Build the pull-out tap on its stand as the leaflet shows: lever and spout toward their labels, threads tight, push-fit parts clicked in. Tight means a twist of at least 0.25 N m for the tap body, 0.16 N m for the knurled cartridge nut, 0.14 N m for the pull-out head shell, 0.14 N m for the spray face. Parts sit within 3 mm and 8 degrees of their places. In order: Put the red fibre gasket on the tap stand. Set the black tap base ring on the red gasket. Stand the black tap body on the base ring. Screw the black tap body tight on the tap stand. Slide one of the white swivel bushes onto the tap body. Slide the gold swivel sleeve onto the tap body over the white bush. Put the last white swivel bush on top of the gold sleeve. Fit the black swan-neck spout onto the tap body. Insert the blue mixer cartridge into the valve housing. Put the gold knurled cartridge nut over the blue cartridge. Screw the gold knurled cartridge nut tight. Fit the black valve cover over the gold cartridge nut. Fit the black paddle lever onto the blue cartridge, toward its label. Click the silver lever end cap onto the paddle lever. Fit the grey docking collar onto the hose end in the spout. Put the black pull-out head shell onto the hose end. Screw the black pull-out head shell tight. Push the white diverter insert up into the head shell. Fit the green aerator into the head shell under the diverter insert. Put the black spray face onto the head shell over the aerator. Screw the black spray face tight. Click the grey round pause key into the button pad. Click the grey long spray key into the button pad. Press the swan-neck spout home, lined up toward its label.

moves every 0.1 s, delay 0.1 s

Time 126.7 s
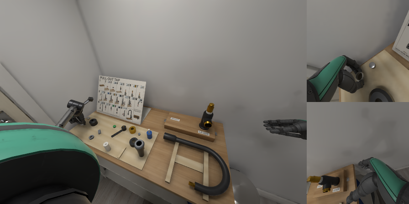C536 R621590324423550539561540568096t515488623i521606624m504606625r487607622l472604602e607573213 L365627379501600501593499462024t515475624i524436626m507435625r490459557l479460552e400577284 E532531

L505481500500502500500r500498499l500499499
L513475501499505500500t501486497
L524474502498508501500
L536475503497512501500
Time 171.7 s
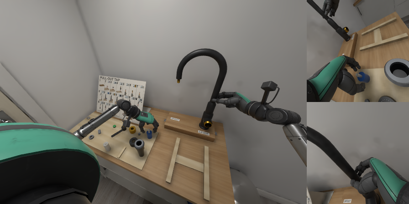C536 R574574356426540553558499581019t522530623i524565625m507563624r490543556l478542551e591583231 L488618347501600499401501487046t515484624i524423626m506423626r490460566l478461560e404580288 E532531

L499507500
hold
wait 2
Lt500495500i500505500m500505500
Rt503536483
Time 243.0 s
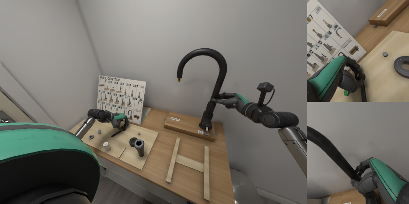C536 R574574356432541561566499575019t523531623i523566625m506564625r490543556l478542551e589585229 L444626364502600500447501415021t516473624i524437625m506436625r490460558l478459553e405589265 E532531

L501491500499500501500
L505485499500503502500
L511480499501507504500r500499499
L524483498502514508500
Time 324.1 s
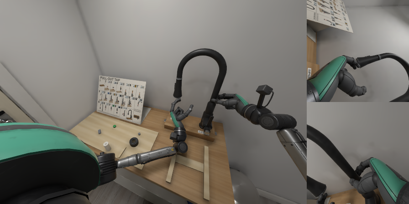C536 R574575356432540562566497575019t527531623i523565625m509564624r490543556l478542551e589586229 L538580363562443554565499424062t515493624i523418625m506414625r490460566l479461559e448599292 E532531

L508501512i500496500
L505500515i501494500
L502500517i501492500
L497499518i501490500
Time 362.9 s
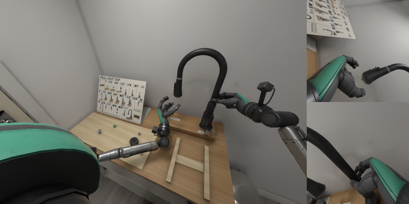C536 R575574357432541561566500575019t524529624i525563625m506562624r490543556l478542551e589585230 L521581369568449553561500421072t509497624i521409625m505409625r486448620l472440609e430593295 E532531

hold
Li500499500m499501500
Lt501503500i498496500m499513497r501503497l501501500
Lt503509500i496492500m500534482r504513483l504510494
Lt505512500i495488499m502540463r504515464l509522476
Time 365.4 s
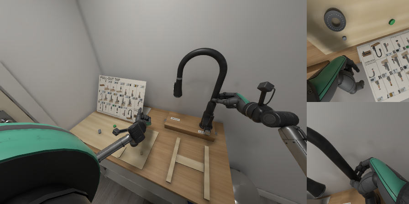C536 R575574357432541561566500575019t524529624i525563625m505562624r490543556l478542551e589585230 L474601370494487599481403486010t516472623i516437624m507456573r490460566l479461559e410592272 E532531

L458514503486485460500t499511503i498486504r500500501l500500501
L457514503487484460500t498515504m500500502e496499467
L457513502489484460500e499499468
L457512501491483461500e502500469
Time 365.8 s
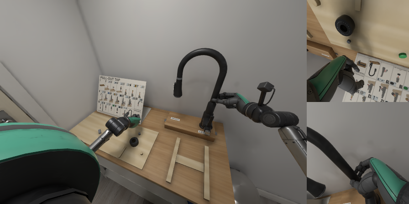C536 R575574357432541561566500575019t524529624i525563625m505562624r490543556l478542551e589585230 L454608370472520594427432493018t515476624i516430626m506456574r490460566l479461560e406591255 E532531

L456512501492482462500e504500473
L458511501493482464500
L461510501495483467500
L466511500497484472500
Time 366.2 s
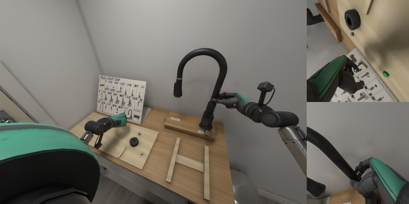C536 R575574357432541561566500575019t524529624i525563625m505562624r490543556l478542551e589585230 L436614369468546583406476476019t515477624i515430626m506456574r490460566l479461560e408590245 E532531

Rt502542478 L471514500498486477500
L479517500499490484500
L487518500500494491500e506503495
L494515501500497496500e505503497
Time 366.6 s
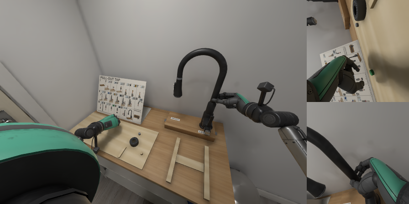C536 R575574357432541561566500575019t524529624i525563625m505562624r490543556l478542551e589585230 L427620369468555577408500462019t515477624i515430626m506456574r490460566l479461560e410591241 E532531

L499508501e503502499
Le501501500
hold
hold
L501505501
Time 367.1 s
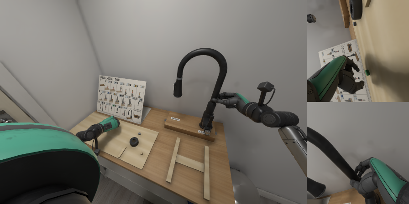C536 R575574357432541561566500575019t524529624i525563625m505562624r490543556l478542551e589585230 L426622369468556577408501461019t515477624i515430626m506456574r490460566l479461560e410591241 E532531

L501510501
L501513500499501499500
L501513500
L500512501
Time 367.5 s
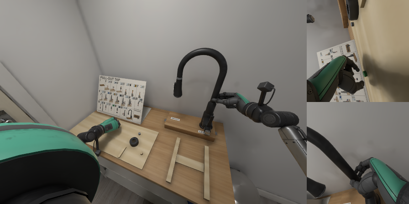C536 R575574357432541561566500575019t524529624i525563625m505562624r490543556l478542551e589585230 L427626369469556577408502462019t515477624i515430626m506456574r490460566l479461560e410591241 E532531

L500509501
L500506501
hold
hold
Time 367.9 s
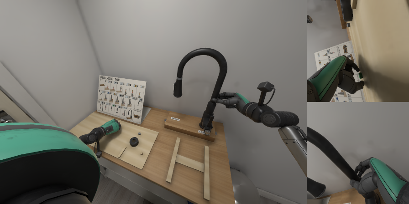C536 R575574357432541561566500575019t524529624i525563625m505562624r490543556l478542551e589585230 L427629369469556577408502462019t515477624i515430626m506456574r490460566l479461560e410591242 E532531

Lt500497500i499504500
Rt503542478m500480490 Lt500495500i500506500
Li500507499
Lt501496500i501507500
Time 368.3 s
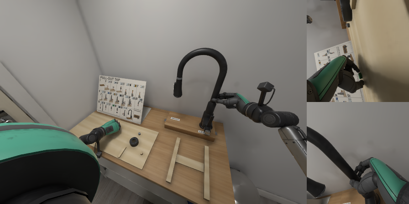C536 R575575356432541561566500575019t525529623i525563625m509562624r490543556l478542551e589585230 L427629369469556577408502462014t515474624i515433626m506456574r490460566l479461560e410591242 E532531

Lt500496500
Rm495479489 Lt500496500i500505500
L499501501t500496500i501507499
Lt501497499i501506498
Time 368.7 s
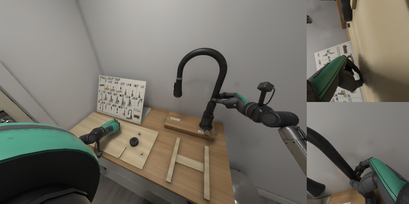C536 R575574357432541561566500575019t524529624i525563625m506562624r490543556l478542551e589585230 L427629369469556577408502462008t515470625i515439626m506456574r490460566l479461560e410591242 E532531

Lt501492497i502511496m500500497r500500498l500500498
Lt501486496i502515495r500500497l501500497
Lt501485496m500500497r500500497
Lt501490497i501509497m500500497r500500497l501499497
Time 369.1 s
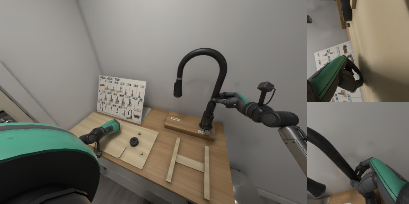C536 R574574357432540561566499575019t523529624i524563625m505562624r490543556l478542551e589585230 L427629369469556577408502462006t515470624i516441626m506456571r490460563l479461557e409591242 E532531

Lt501494498i501505498m500500497r500500497
Lm500500497r500500497l500500498
Lt501494499m500500497r500499497l500500498
Rt505543478m500480489 L500499501m500500497
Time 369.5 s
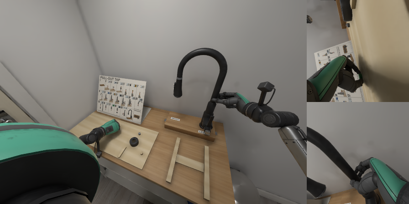C536 R574574357432540561566499575019t523529624i524563625m505562624r490543556l478542551e589585230 L427629369469556577408502462007t515470624i516440625m506456568r490460560l479460555e410591242 E532531

L500497501
L500495501
L500493501
L500491501
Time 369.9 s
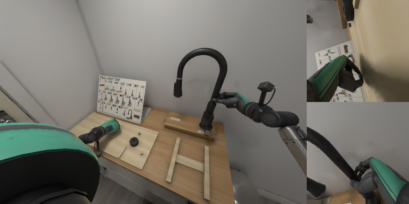C536 R575574357432540561566499575019t523529624i524563625m504562624r490543556l478542551e589585230 L427627369469556577408502462007t515470624i516440625m507456566r490459559l479460553e409591242 E532531

R499503502498501501500 L500489501
L500489501
L500491501e502501500
L500494501e502501500
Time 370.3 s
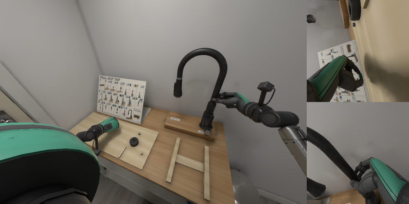C536 R575574357432541561567499575019t523528624i524563625m504562624r490543556l478542551e589586229 L427623369469556577408501462007t515470624i516440625m507456566r490459559l479460553e409591241 E532531

Le501501500
hold
hold
Lt502493498m499502501r500499499l500499499
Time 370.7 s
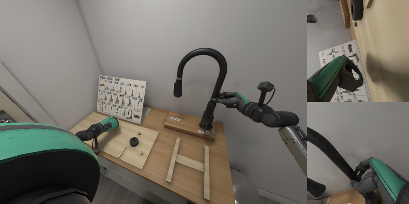C536 R575574357432541561566499575019t523528624i524563625m504562624r490543556l478542551e589586230 L427622369469556577408501462007t515470624i516440625m507456566r490459559l479460553e410591241 E532531

Lm499500503
Lm500500503
Lt500494499m500500503
Lm500500503
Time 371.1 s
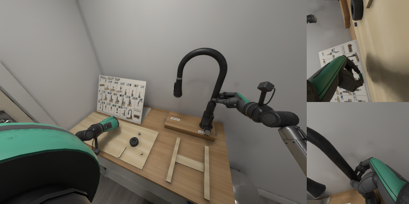C536 R575574357432541561566499575019t523528624i524563625m504562624r490543556l478542551e589586229 L427622369469556577408501462007t516470624i516440625m506457569r490458558l478459553e410591241 E532531

Lm500500503
Lm500499503
Lm500499503
hold
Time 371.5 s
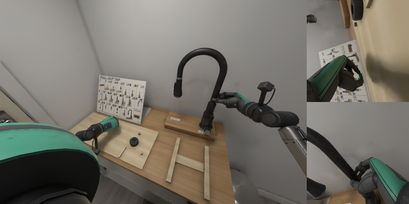C536 R575574357432541561566499575019t523528624i524563625m504562624r490543556l478542551e589586229 L427622369469556577408501462007t515470624i516440625m506456573r490458558l478459553e410591241 E532531

hold
L506495502501503506500m500501507
L513490503502505513500
L521490504504507519500m500501507
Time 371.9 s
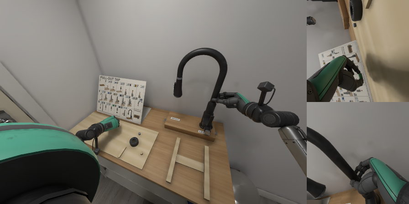C536 R575574357432541561567499575019t523528624i524563625m504562624r490543556l478542551e589586229 L429620369467552579406494465007t515470624i516440625m506457579r490458558l478459553e410591242 E532531

L526494505505509524500m500502506
L531495505507511530500m500502506e513510508
L535495505509512534500m500502506
L538494504511512537500
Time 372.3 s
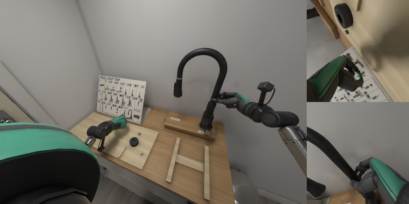C536 R575574357432541561566499575019t523528624i524563625m504562624r490543556l478542551e589586229 L439617371462533586410464475006t515470624i516440625m506459586r490458558l478459553e413594244 E532531

L540492504512512539500
L542490504513511539500
L543488503515511539500e524513506
Rt506543477i496480492 L544487502516510539500
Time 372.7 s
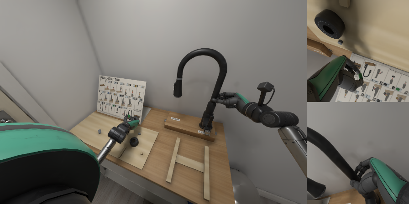C536 R575574357432541561566499575019t523528624i524563625m504562624r490543556l478542551e589586229 L459611373471492595443421476005t515470624i516440625m506460589r490458558l478459553e423600248 E532531

L545485502517509540500
L546483503518508539500e511505517
L546483502520508538500e507504520
L546482502522508538500
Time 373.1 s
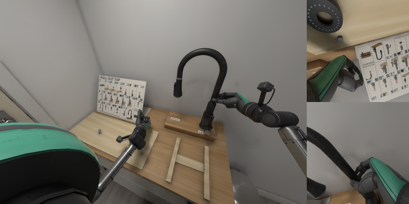C536 R574574357432541561566499575019t523529624i522563625m503562624r490543556l478542551e589586230 L476604374493462592483409461005t515470624i516440625m506460589r490458558l478459553e429603252 E532531

L546482502523507537500
L547481503524507536500
L546482503525506535500
L543482503526506534500
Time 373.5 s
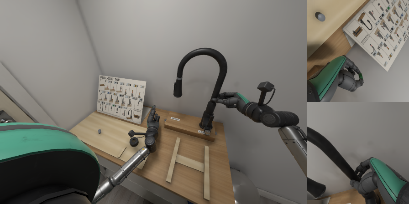C536 R574574357432541561566499575019t523529624i522563625m503562624r490543556l478542551e589586230 L497595374528439574522429433005t515470624i516440625m506460589r490458558l478459553e433605261 E532531

L540483503526506532500
L536485503525506529500
L533486503522506525500
L530488504519506520500
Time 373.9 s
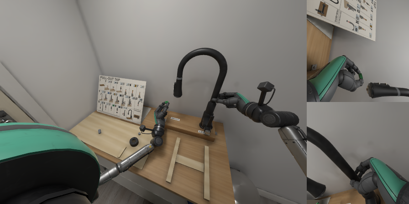C536 R574574357432541561566499575019t523529624i522563625m503562624r490543556l478542551e589586229 L517587374564438544539477411005t515470624i516440625m506460589r490458558l478459553e434602278 E532531

L527490505516505516500
L523492506510503510500
L518494506505502506500
L510497504502501503500
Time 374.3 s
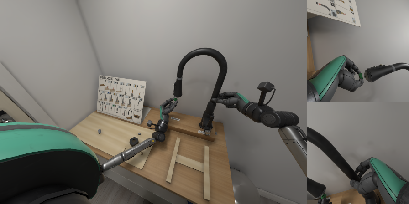C536 R574574357432541561566499575019t523529624i522563625m503562624r490543556l478542551e589586229 L528583375576443531537499407005t515470624i516440625m506460589r490458558l478459553e437600287 E532531

hold
L500501500500500500500
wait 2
L500499502500500499500
L500498502500500498500
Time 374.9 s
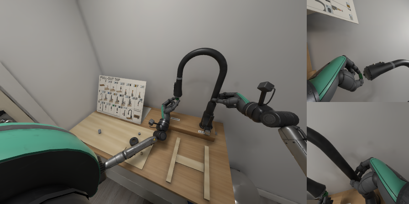C536 R574574357432541561566499575019t523529624i522563625m503562624r490543556l478542551e589586229 L528583375577444530536500407005t515470624i516440625m506460589r490458558l478459553e438599288 E532531

L500498502499500498500
L500499501499500498500
L500498501
L500497501
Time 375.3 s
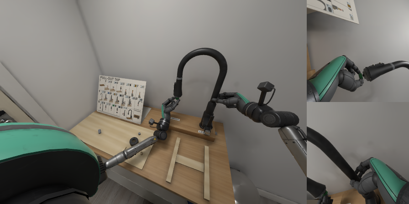C536 R574574357432541561566499575019t523529624i522563625m503562624r490543556l478542551e589586229 L528582375575442531536498407005t515470624i516440625m506460589r490458558l478459553e438600288 E532531

Rt505543477 L499495501
L499496501
L500497501
hold
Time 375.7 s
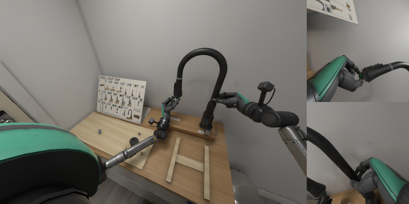C536 R574574357432541561566499575019t523529624i522563625m503562624r490543556l478542551e589586229 L528580375575442531536498407005t515470624i516440625m506460589r490458558l478459553e438600287 E532531

hold
L500499501
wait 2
Lm499503504
Lm499500506
Lm500500507
Lm500499507
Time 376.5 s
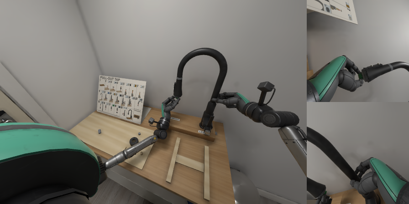C536 R574574357432541561566499575019t523529624i522563625m503562624r490543556l478542551e589586229 L528580375575442531536498407005t514470624i516440625m505461594r490458558l478459553e438600287 E532531

Lm500499507
Lm500499507
Lm500498507
hold
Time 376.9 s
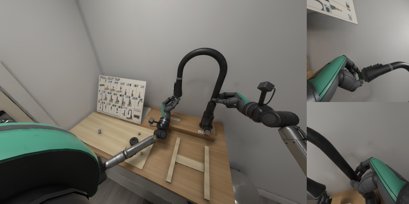C536 R574574357432541561566499575019t523529624i522563625m503562624r490543556l478542551e589586229 L528580375575442531536498407005t514470624i516440625m506460603r490458558l478459553e438600287 E532531

hold
Lm499498506
hold
Lm499498506
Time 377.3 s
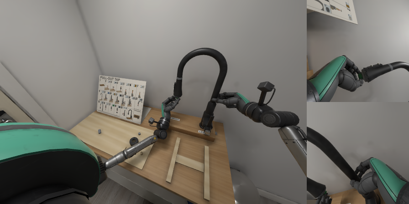C536 R574574357432541561566499575019t523529624i522563625m503562624r490543556l478542551e589586229 L528580375575442531536498407007t514470624i516440625m505457611r490458558l478459553e438600287 E532531

Lm500497506
hold
hold
hold
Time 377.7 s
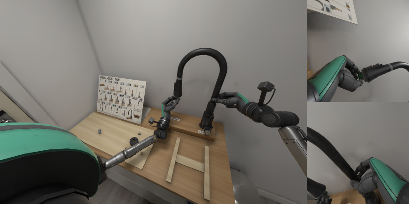C536 R574574357432541561566499575019t523529624i522563625m503562624r490543556l478542551e589586229 L528580375575442531536498407008t514470624i516440625m505454618r490458558l478459553e438600287 E532531

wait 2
Lt499514500i499496500
Lt498520499i499493500
Lt499517498i499492500
Lt499506499i499498500
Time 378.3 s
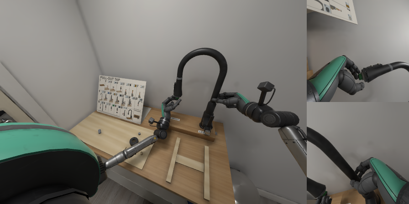C536 R574574357432541561566499575019t523529624i522563625m503562624r490543556l478542551e589586229 L528580376575441531536498407027t512487624i515435625m505454618r490458558l478459553e438600287 E532531

Lt501496500i500502500
Lt500493501i500503500m500500501
hold
Lt500497501m500499501
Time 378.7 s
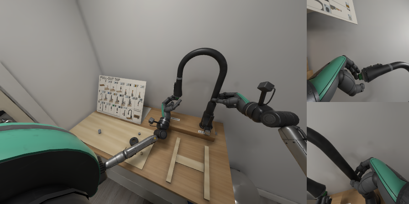C536 R574574357432541561566499575019t523529624i522563625m503562624r490543556l478542551e589586229 L528580375575442531536498407021t513482624i516436625m505455618r490458558l478459553e438600287 E532531

Lm499497501
hold
Lm499496501
Rt504543477i498481493m502480489 Lm500497501
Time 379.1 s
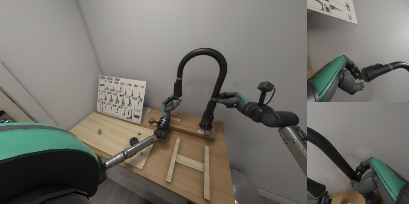C536 R574574357432541561566499575019t523529624i522563625m503562624r490543556l478542551e589586229 L528580375575441531536498407021t513481625i515437625m504453618r490458558l478459553e438600287 E532531

Lm501499501
Li505493500m502502500
Lm501504499
Lm500506499
Lm500505499
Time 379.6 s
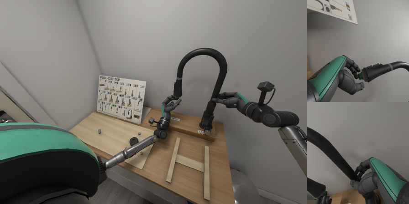C536 R574574357432541561566499575019t523529624i522563625m504562624r490543556l478542551e589586229 L528580375575442531536498407023t513481625i520432625m505454618r490458558l478459553e438600287 E532531

Li501500500m500502499
Lm499498500
Lm499493501
Lm498491502
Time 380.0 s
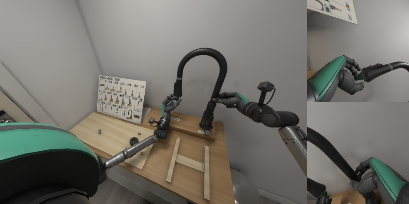C536 R574574357432541561567499575019t523529624i522563625m504562624r490543556l478542551e589586230 L528580375575441530536498407022t513481625i521430625m505457617r490458558l478459553e438600287 E532531

Lm497491503
Lm498494503
Lm501501501
Lm502505499
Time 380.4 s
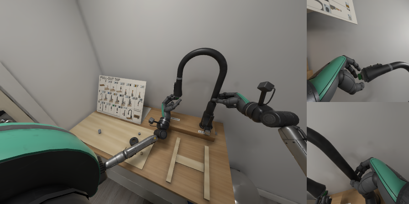C536 R574574357432541561567499575019t523529624i522563625m504562624r490543556l478542551e589586230 L528580376575441531536498407027t513481625i521430625m502447620r490458558l478459553e438600287 E532531

Lm502509497
Lm501511495
R500504502 L500499501m500511495
R500506502 L500498501m500505497
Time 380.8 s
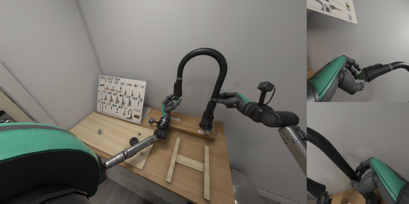C536 R574574357432541561567499575019t523529624i522563625m504562624r490543556l478542551e589586229 L528580375575441531536498407023t513481625i521430625m505456617r490458558l478459553e438600287 E532531

R500508502 L500496501m500497502
R499510502 L500495501m500490505
R499511502 L500494501m498486507
R499513502 Lm497485508
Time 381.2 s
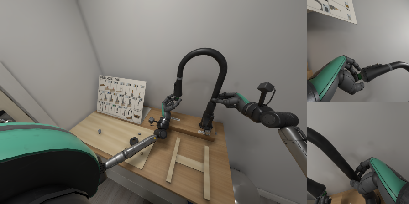C536 R575574357432540561567498575019t523529624i522563625m504562624r490543556l478542551e589586229 L529579375575442531536498407020t513481625i521430625m505461614r490458558l478459553e438600287 E532531

R499514502 Lt501499500m496483510
Li499502501m496482511
Rt498543478i498480491m501482491 L500494504i499504500m499481511
Li499505500m500481510
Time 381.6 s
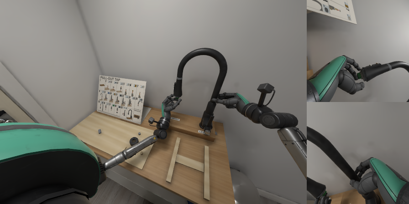C536 R575574357432539562567498575019t524529624i522563625m504562624r490543556l478542551e589586229 L529579375576442531536498407023t513480625i521428626m505457615r490458558l478459553e438600287 E532531

Li500505499m502483509
R499513503 Li501503499m503487508
R499514503 L500490504i501499499m502494506
R499515503 L501487505i501496500m501501504
